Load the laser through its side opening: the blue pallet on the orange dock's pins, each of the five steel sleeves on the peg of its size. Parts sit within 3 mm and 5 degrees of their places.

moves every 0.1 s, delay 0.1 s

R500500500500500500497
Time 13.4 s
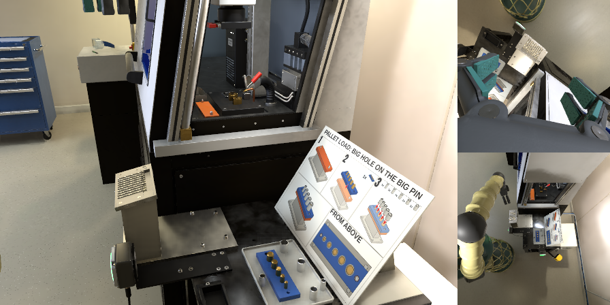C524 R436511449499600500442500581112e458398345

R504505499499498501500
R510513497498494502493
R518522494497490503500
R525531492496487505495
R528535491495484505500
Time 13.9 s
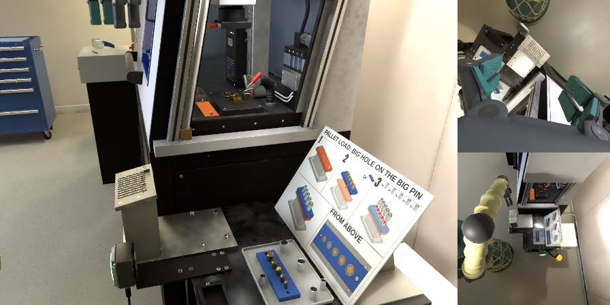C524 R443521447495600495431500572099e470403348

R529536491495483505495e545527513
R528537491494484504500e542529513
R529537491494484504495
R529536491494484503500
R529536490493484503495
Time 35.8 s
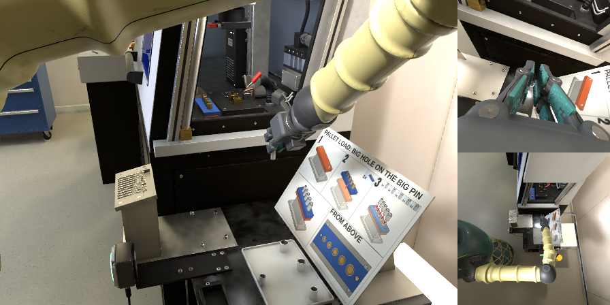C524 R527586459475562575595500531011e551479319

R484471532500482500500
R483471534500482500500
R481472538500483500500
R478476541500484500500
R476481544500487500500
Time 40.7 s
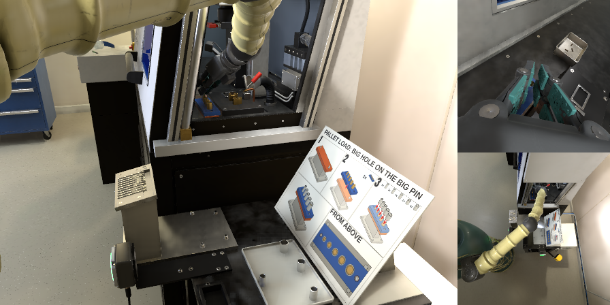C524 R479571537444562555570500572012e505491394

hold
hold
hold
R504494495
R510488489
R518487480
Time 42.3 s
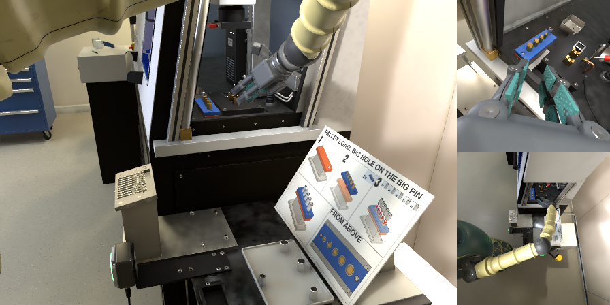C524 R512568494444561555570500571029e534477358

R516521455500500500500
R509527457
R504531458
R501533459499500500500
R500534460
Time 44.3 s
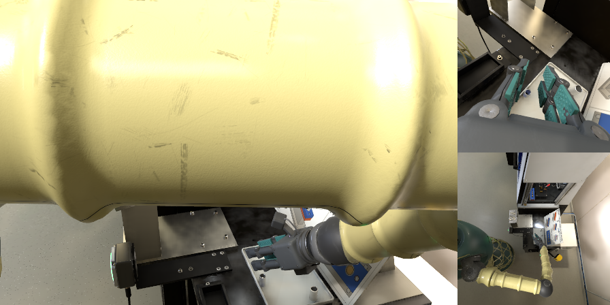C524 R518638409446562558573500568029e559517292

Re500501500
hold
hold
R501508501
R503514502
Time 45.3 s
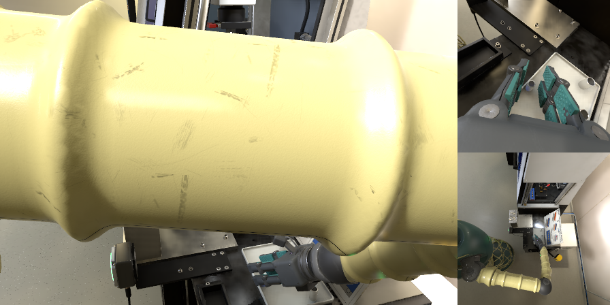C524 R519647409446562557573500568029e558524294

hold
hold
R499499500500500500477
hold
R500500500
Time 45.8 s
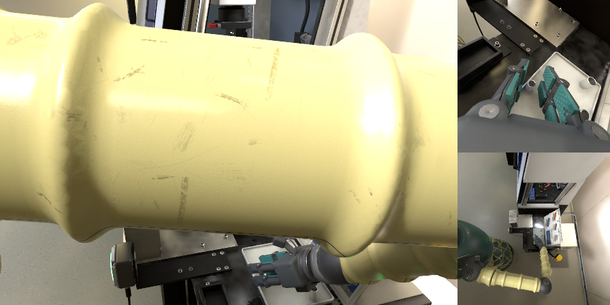C524 R519647410446562557573500568013e558524294

hold
hold
hold
R500488500
R500474502
R499463509
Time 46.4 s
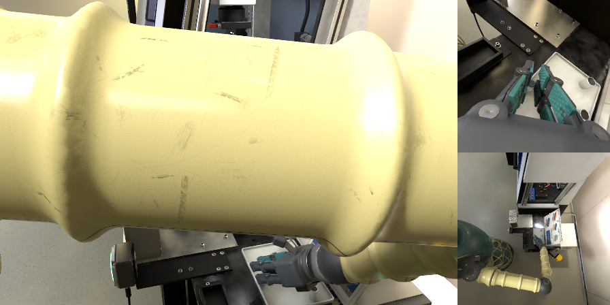C524 R519645409446561558573500568013e558523294

R498459518
R498459529
R498461536
R498461539e497476525
R498461539e495475526
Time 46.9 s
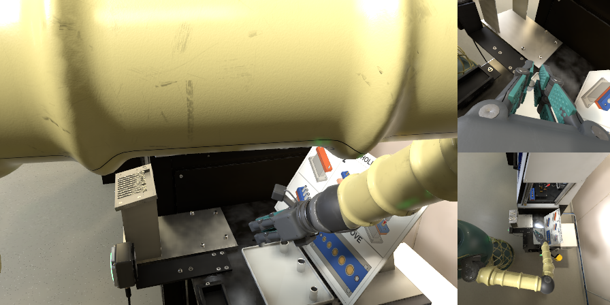C524 R519622424446562557573500568013e558503304

R498461539e494475526
R497462539e493476526
R498461540e491473529
R498462539e490475528
R498461539
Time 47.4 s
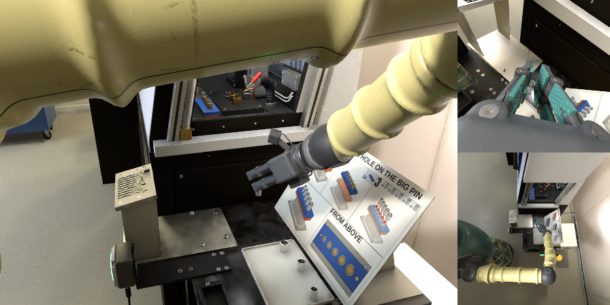C524 R518600445446562557573500568013e553488320

R498461539
R498461539
R498462539
R496463540
R494466542
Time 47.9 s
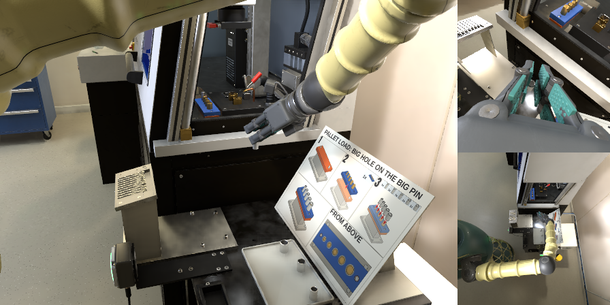C524 R517579467446562557573500568013e545476336

R490471544e483490532
R485476546e482494534
R480481547e480497537
R477487548e478500539
R474493547e477505540
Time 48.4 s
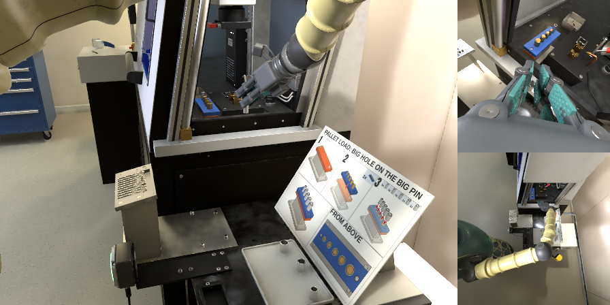C524 R509565492446562557573500569013e534472356

R472497547e476508540
R471500547e474511540
R471501545e473512539
R472502541e474512534
R474501535e476510529
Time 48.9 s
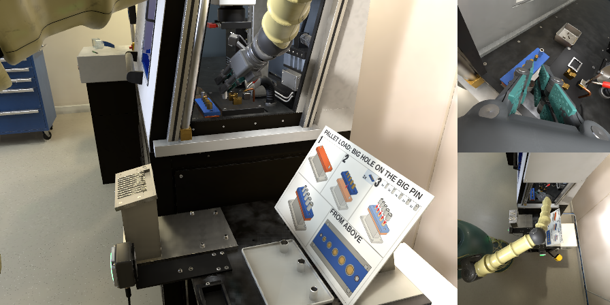C524 R494564518446562557573501569013e519478378

R477502527e480509523
R479503521e483507518
R481503516e486506514
R484502512500501500500e489504510
R491501507
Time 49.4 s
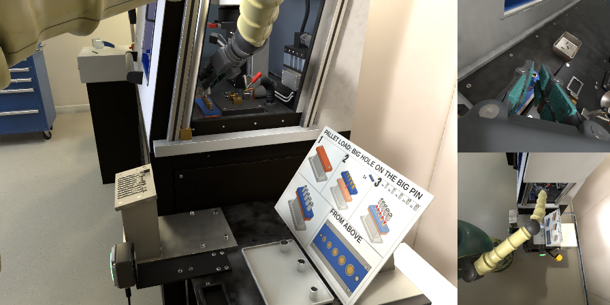C524 R481565531446562557573500568013e509482388

hold
hold
R500500499
hold
R499502499
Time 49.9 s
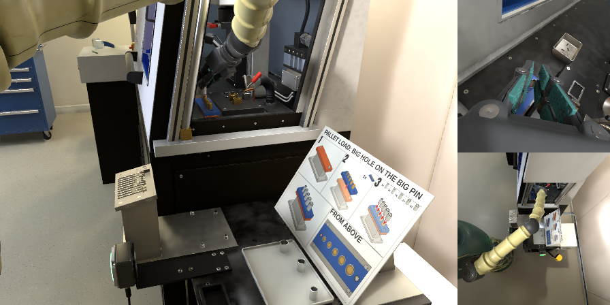C524 R480565532446562558573500568013e509482389

R499504498
R500505499
R500505500
R500506500
R499506500
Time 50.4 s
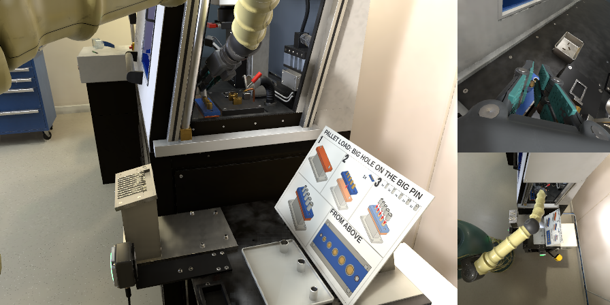C524 R480568532446562558573500568013e509483389

R500505499
R500505499
R500505500
R500505500
R499504500
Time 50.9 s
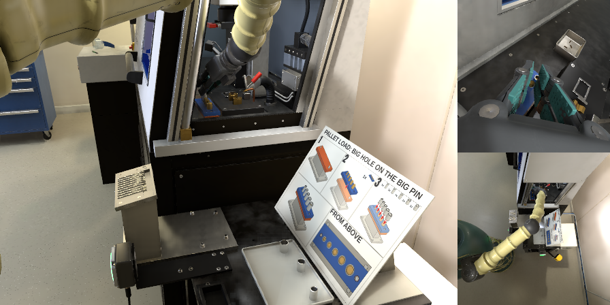C524 R480570532446562558573500568013e510485389

R499504500
R500503500
hold
hold
R500501500500500500510
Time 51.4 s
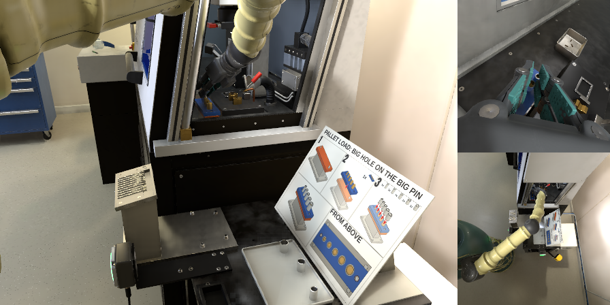C524 R480572532446561558573500568013e510486389

hold
hold
hold
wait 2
R505491494
R511484487
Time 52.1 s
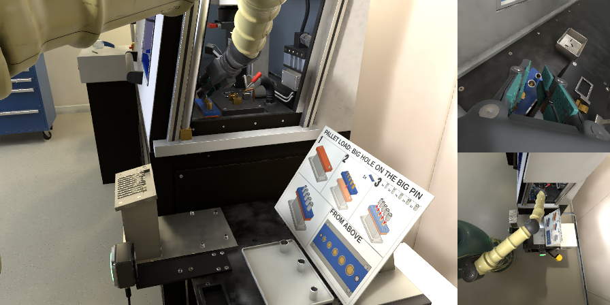C524 R480572532446562558573500568023e510485388

R520484477
R527490469500500500504
R532496464
R535498460500499500504e530491464
R536499459e530494462
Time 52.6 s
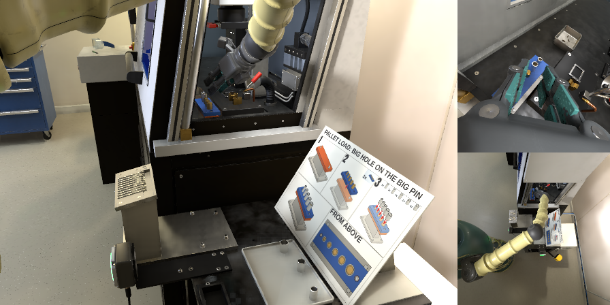C524 R492566519447561558574500567027e520478377

R536499458e527494463
R535502458e524495464
R534504458499500500503e523497464
R531509457e521498464
R528514455498499499500e519500466
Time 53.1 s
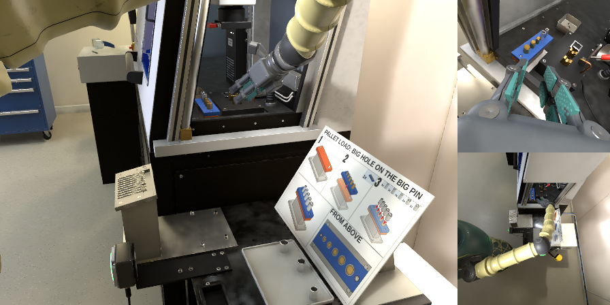C524 R513567493447562558574500568032e537474352

R524520455
R520525456498499499500
R516529457498498498500
R514531458497498498500
R513532459497499498500
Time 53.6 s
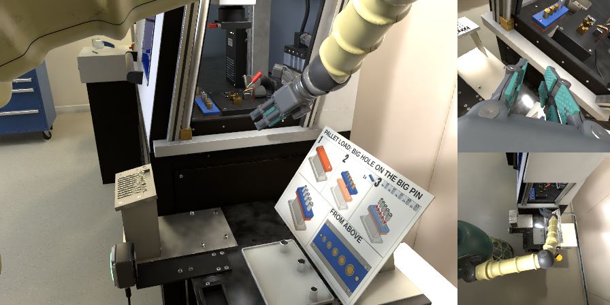C524 R524579471448564556573500569032e545477338

R513532459498499498500
R513532459498499498500e511511476
R513533458497499498500e510511476
R513533458497499498500e509511476
R513532459498499498500e508511478
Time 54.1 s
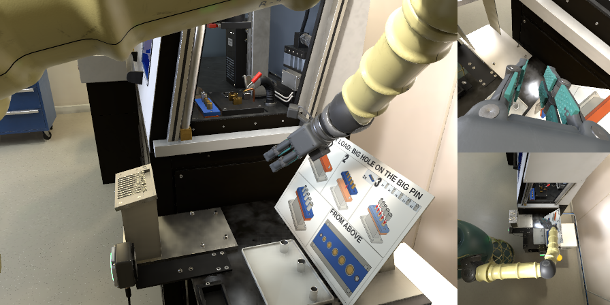C524 R532599445449569552572500570032e552483321

R513531459498499498500e508512477
R513532459497499498500e507512477
R513533458497499498500
R512532459498499498500
R512531459498499498500
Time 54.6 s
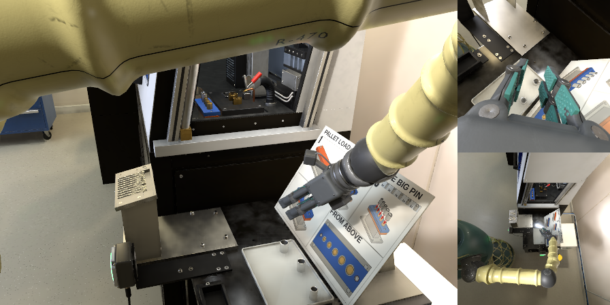C524 R539615424451572549571500571032e555489311

R513532460498499498500
R512534464498500498500
R509534470
R506529478499499499500
R503520488
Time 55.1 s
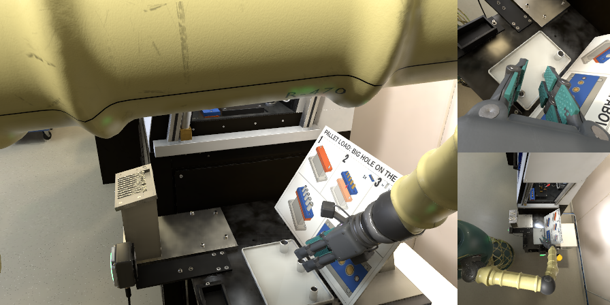C524 R545635402453575546570500571032e558501299

R501510495e501509497
R500503499
hold
hold
R499507500499500500497
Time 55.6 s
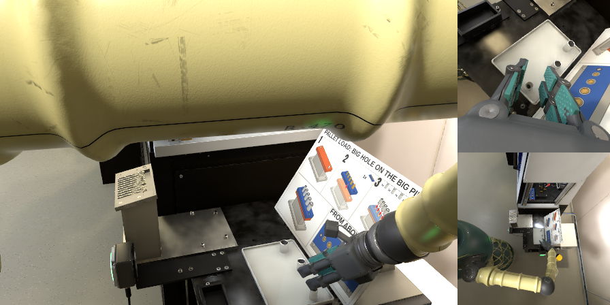C524 R546639400453575546569500572032e558503298

R499514500
R499516501
R500513501
R499510500
R499506500
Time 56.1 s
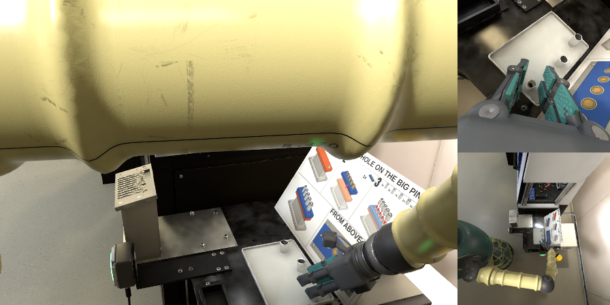C524 R546647400453576545569501572029e558508301

hold
hold
R500499501500501500479
hold
R499500500
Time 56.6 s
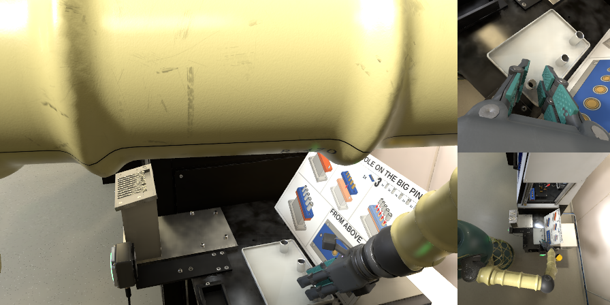C524 R546647400453576545570500572018e558509301

hold
hold
hold
R500488500
R499475502
R497465509
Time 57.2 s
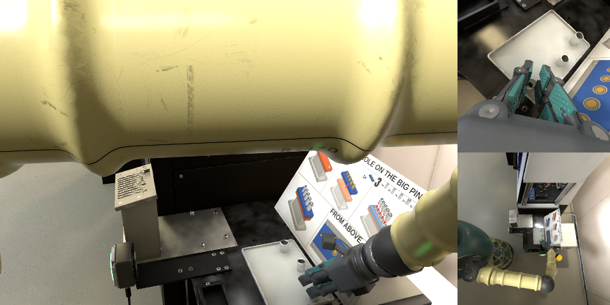C524 R546644400453576546570500571016e558504300

R493461517500499500500e497472505
R490462528e496474513
R486464536
R486466539
R486466539
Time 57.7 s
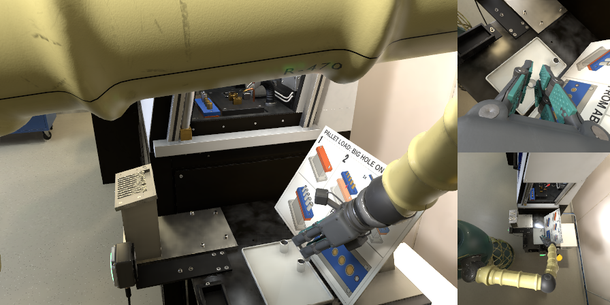C524 R542625412453576545569500572016e556492306

R485466539
R485465539
R486466539e489479525
R486466539e489482524
R486466538
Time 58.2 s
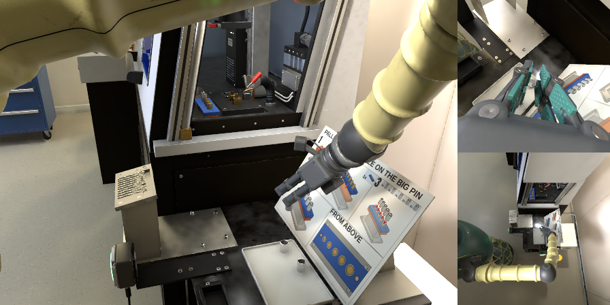C524 R534607433453576545569500572016e551479321

R486466538
R485465539
R485466539
R486466539
R486467539e483485524
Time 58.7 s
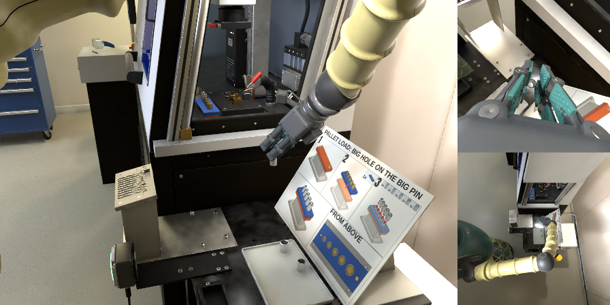C524 R525586457453576545569500572016e540466339

R485467539e483487524
R484469540e482489526
R481473542e480491529
R478477543e479494531
R476482544e479498531
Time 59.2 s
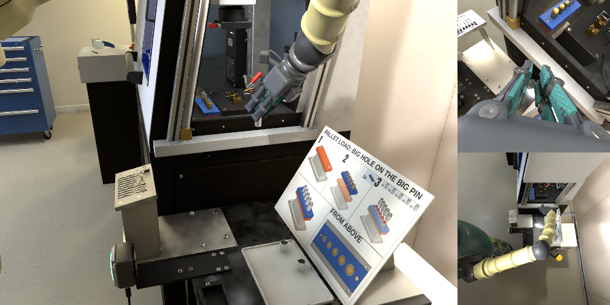C524 R517570477453576545569500572016e532461351

R474487544
R471493544
R470496544
R470499544
R470500543
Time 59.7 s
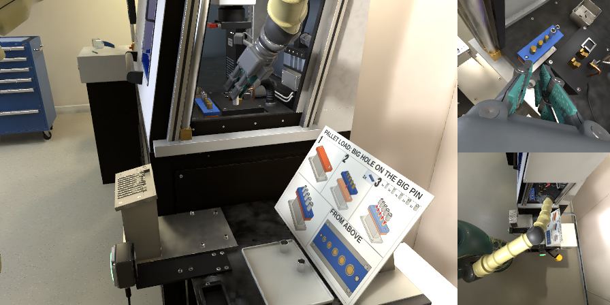C524 R501564504452576545569501572016e515464375

R472501538e477514529
R475501532e480513524
R477501525e483510519
R478502520
R481502516
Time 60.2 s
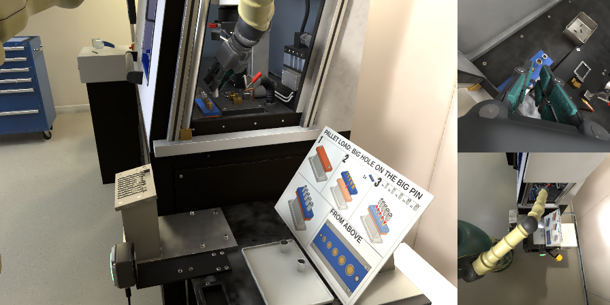C524 R486564522452576545569500572016e504470388

R485502512
R491501506
hold
hold
hold
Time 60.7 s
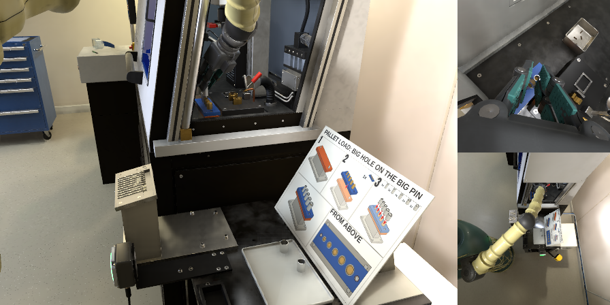C524 R481565527453575546569500572016e501471391

hold
R500502501
R500504501
R500506500
R500506499
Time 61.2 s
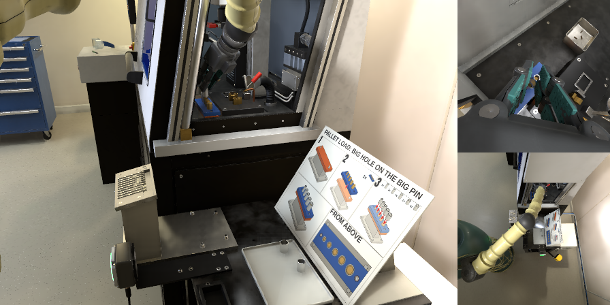C524 R481566527453575546569500572016e501472392

R499505499
R499505500
R500505500
R500505500
R500505500
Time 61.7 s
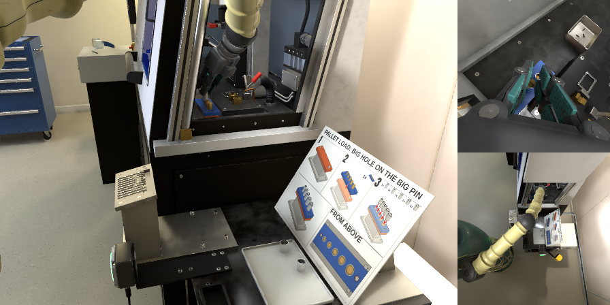C524 R481569527453575546569500572016e501474392

R500505500
R500505500
R500505500
hold
hold
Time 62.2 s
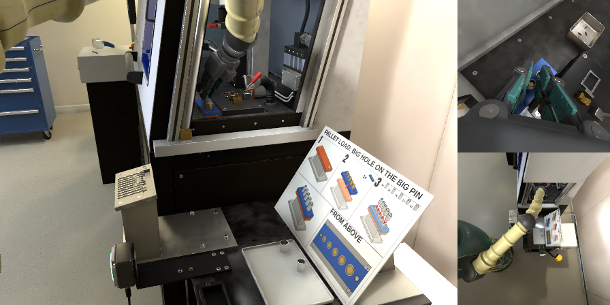C524 R481572527453575546569500572016e501476393

R500501500500500500510
hold
hold
hold
hold
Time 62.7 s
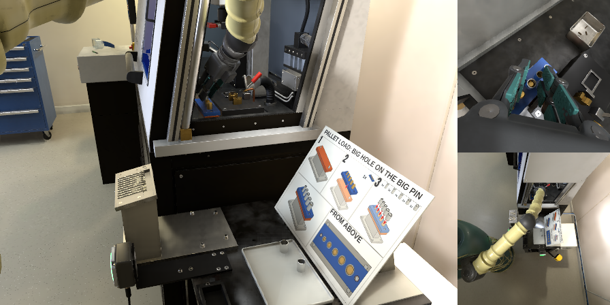C524 R481572527453575546569500572026e501476393

hold
R504490495
R509482490
R518483481
R525490473500500500504
R532495468e526488472
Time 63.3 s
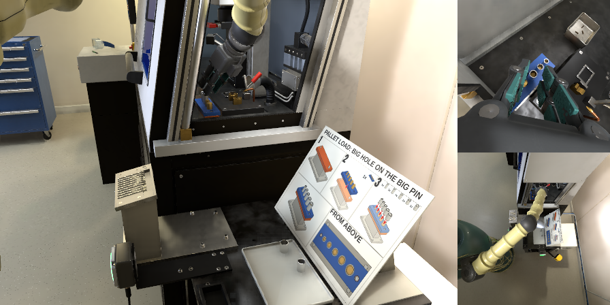C524 R488566519453575546570500572027e507469385

R536498464499500500505e529491469
R536500462
R536500462
R535503462500500500500
R534507461500501501503
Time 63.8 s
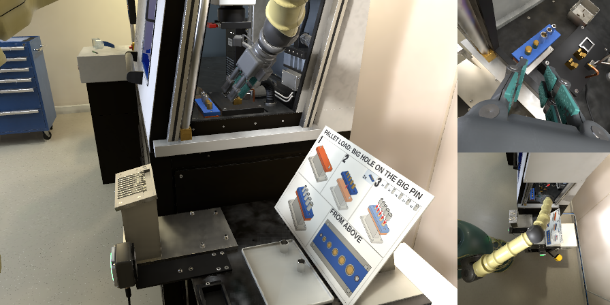C524 R508566499453575546570499571032e522464368

R531513460500502501500
R528517460501502502500
R523523461502503502500e529513464
R520529462502504502500e528517464
R516533464502505502500e526520466
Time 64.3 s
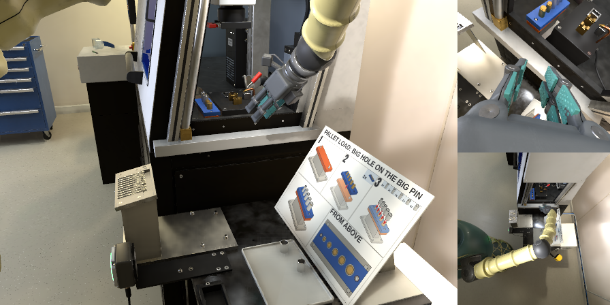C524 R522576479454573551574500568035e534466352

R514535465503506503500e525524467
R513535466503506503500e524527466
R513536466503506502500e522529465
R513536465503505502500e521532463
R513536465503505503500
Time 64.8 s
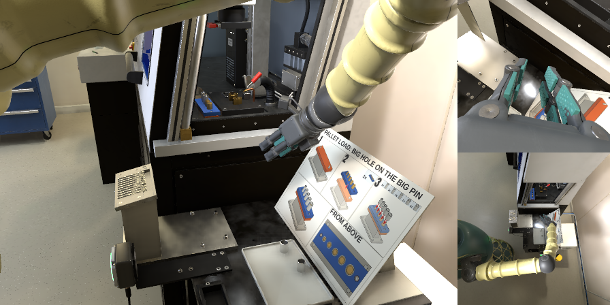C524 R530595459457568560581500559035e547480333

R514535466503506502500
R513536465503506502500
R513536466503506502500
R513536466503506502500
R513536466504506502500
